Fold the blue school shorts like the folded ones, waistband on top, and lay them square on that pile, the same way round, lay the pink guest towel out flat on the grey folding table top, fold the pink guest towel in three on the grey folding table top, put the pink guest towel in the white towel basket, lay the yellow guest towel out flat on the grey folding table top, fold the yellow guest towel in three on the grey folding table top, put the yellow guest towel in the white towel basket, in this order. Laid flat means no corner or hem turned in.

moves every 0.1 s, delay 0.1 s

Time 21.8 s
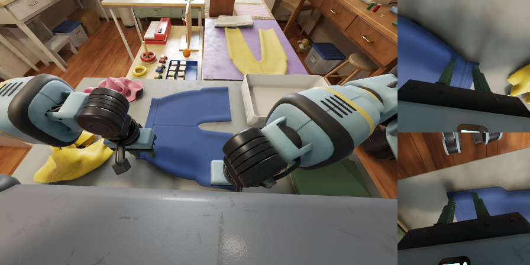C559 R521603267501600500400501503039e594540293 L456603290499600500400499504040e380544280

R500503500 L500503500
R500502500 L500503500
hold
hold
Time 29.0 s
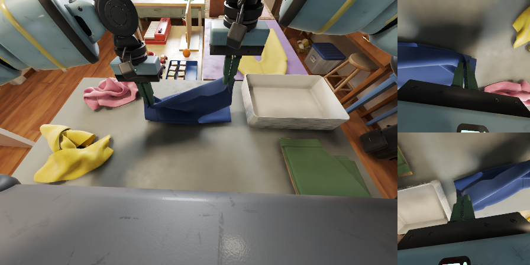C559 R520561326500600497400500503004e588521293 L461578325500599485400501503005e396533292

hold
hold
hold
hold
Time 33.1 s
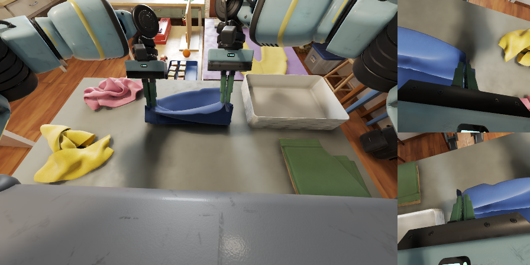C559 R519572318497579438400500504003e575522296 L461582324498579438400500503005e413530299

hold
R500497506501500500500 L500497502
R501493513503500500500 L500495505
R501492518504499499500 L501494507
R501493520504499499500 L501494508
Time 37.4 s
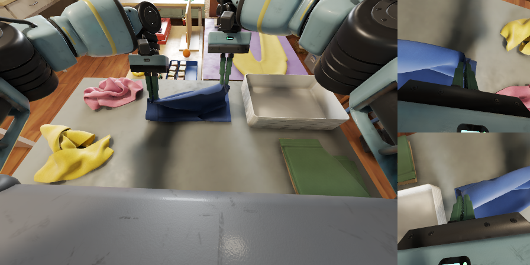C559 R520570336499586450400500504003e561523297 L461582333498580440400500504005e421532301

R500490477492500500500 L500492488e492489497
R499492476492500501500 L500494488498500500500e492491497
R499494476493500501500 L499495488498500500500
R499496476494500500500 L499496487498499500500
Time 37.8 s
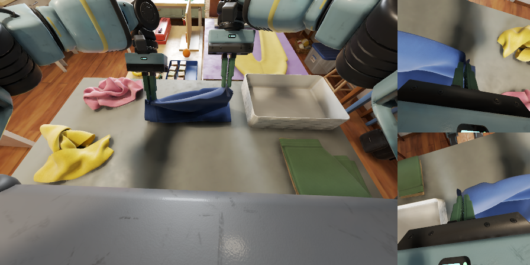C559 R520565326498580440400500503003e567520296 L461578328498579438400500504005e417527300

R499497478494500500500 L500496488498499500500
R499498482495500500500 L500498490
R500499490 L500500494499500500500
R500500496 L500500498
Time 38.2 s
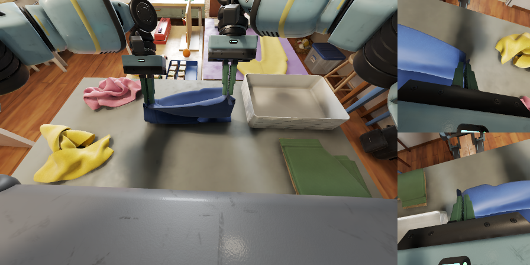C559 R520563316498575434400501503003e573520296 L461577323498577436400500503005e413526299

hold
R500500500499500500500
hold
hold
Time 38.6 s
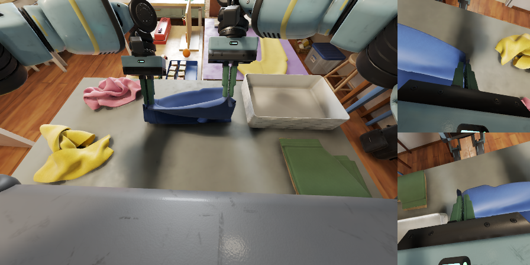C559 R520563315498574433400501503003e574520296 L461577322498577436400500503005e413526299

hold
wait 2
R500501500
R500506501501500501500 L500503500
R500511502 L500507501
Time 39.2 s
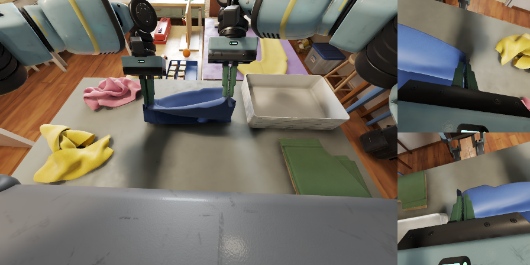C559 R520564315498574433400501503003e574520296 L461577322498577436400500503005e413526299

R500514503501500501500 L500509502
R500514505502500500500 L500509503
R500514510503500500500 L500509505
R500513515504500500500e491502501 L500509507
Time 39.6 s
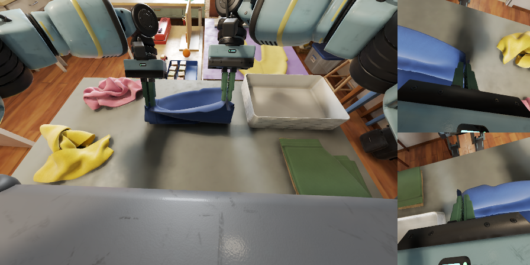C559 R520569316497575434400500503003e574523296 L461580323498577436400500503005e414528299

R501512518505500500500 L500508508
R501511519505500500500 L500508508
R501512518505500499500 L500508508
R500512517505500499500 L500507508
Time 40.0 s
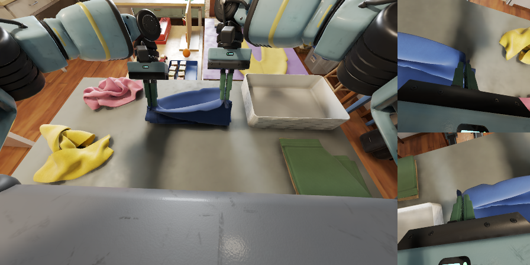C559 R520574324497579439400499504003e570524297 L461584326498577436400500503005e417531300

R500510516505500500500 L500506507
R501509515505500500500 L501506507
R501508514504500500500 L501505506
R501507511503500500500 L500504505
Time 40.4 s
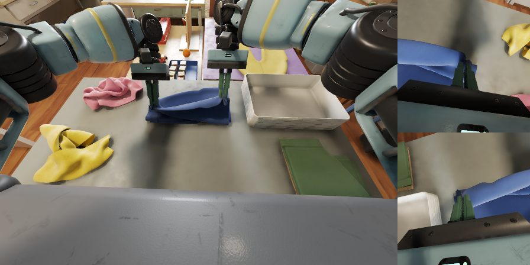C559 R520579331498583445400500504003e565527298 L461587329498577436400500503005e420533301

R500504506502500500500
hold
hold
hold
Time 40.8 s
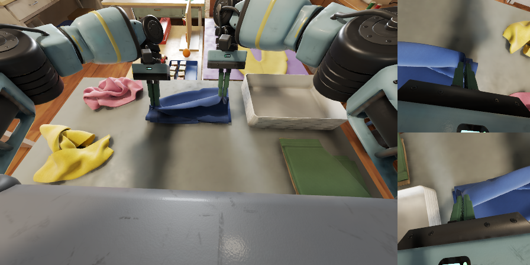C559 R520581334498585447400500504003e563528298 L461588331498577436400500503005e422534301

R500500502 L500500501
R500500508503500500500 L500500504501501500500
R501501514506500499500 L500501506503501500500
R502501520508500499500 L500502508504500500500
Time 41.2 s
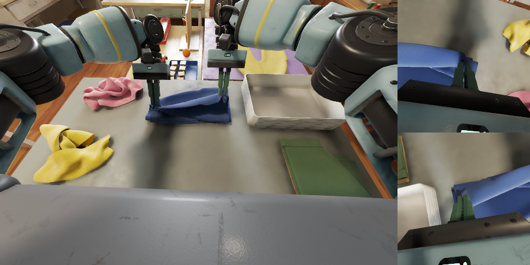C559 R520581336498586450400500504003e562528298 L461588332498577437400500504005e423534302

R502502522509500499500 L499503509504500500500
R501504523509500499500 L499504510504500500500
R501505523509500499500 L500505509505500500500
R501509521509500500500 L500506508505500500500
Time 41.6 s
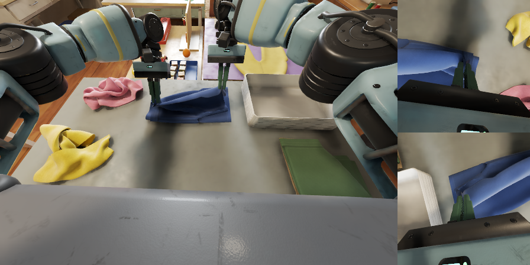C559 R521582346499592461400500504003e556529298 L461589336498581441400500504005e424534302

R501512519509500500500 L500507507504500500500e503499501
R502514517507500499500 L500507506503500501500e504498500
R502513514506500499500 L500506505503500501500
R501508508 L499504503502500500500
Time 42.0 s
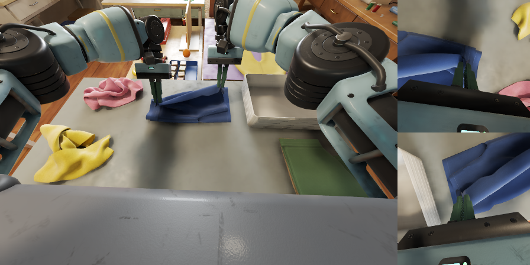C559 R521588353499596471400500504003e551532297 L462592339498584446400500504005e425534302

R501502503502500500500
hold
hold
hold
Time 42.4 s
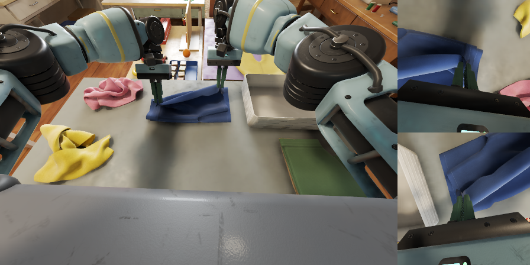C559 R521589355499597474400499504003e550533297 L462593339498585447400500504005e425534302

hold
R501493494497500499500 L499496496499500501500
R501486488495500499500 L499492493498500501500
R500482484493500500500 L498489492497500500500
R500481481492500500500 L499488491496500500500
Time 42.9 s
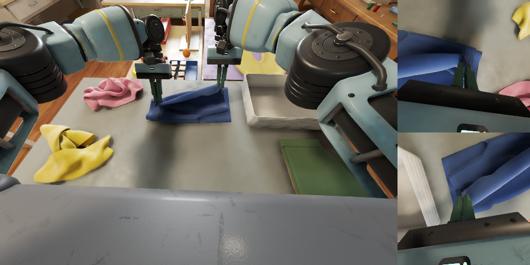C559 R521586352499596471400500503003e552531297 L462592338498584446400500504005e424533302

R499480478491500500500 L499488490496500500500
R499479476491500500500 L499488489496500501500
R499480474490501500500 L499488488496500501500
R499481473490500501500 L500488489496500500500
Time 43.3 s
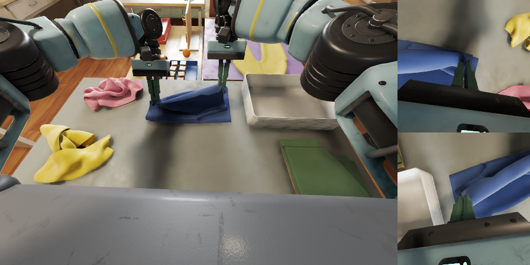C559 R521578344499592460400501503003e557527297 L461586334498581442400500504005e421531301

R499482472490500501500 L500489489497500500500
R499482471490500500500 L500490488497500500500
R499484471490500500500e515490497 L500491488
R499486472491500501500e514490499 L499491489498500500500
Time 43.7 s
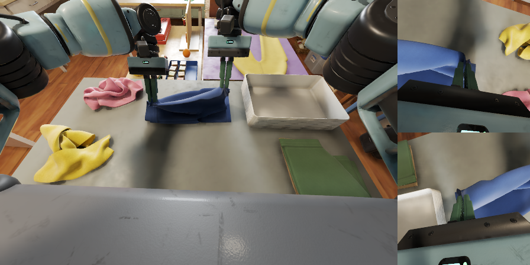C559 R520571332498585447400501504003e565523297 L461582329497579438400500504005e418529300

R499488473492500501500 L499492490498500500500
R499490475492500500500 L500494490498500500500e494495498
R500491477493500500500 L500494491e495492498
R500493480494500500500 L499496493499499500500e494497498
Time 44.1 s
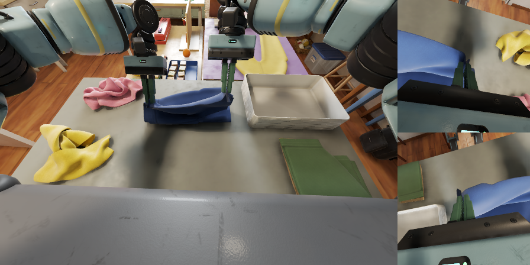C559 R520565321498578438400500504003e571520296 L461578324497577437400500504005e415527299

R500496488496500500500 L499498496e496499499
R500499496498500500500 L499500498499500500500
hold
hold
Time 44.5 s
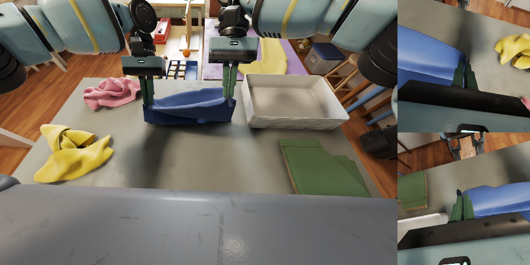C559 R520563315498574433400501504003e574519296 L461577322497577436400500504005e413526299

hold
R500507501 L501504501
R499513502 L502508501
R500515505501500501500 L502510502
